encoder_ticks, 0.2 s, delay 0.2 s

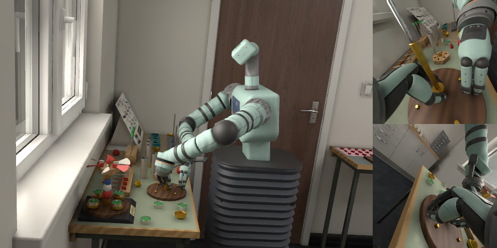R joints 62 9 -80 92 37 -49 52, 341 216 27, 9 25 -96, 33 91 26, 2, tips 14 33 104, 20 48 105, 5 48 105. L joints 65 74 -88 99 148 -41 -38, 414 226 35, -35 -24 -91, -56 83 0, 20, tips 14 -18 104, 20 -50 105, 5 -52 105. Torso joints 240. Base. Camera 490 1793 689, -9 -97 -23, -99 7 9
2756,2146,1140,3099,2464,1494,2636,2,14,33,104,20,48,105,5,48,105,2782,2893,1043,3171,3735,1585,1621,20,14,-18,104,20,-50,105,5,-52,105,240,0,0,2048

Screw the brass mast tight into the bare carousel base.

2748,2143,1134,3086,2453,1504,2631,28,11,7,107,20,47,105,5,48,105,2765,2810,1128,3056,3771,1310,1578,5,14,-44,96,18,-38,100,5,-40,100,239,0,0,2048
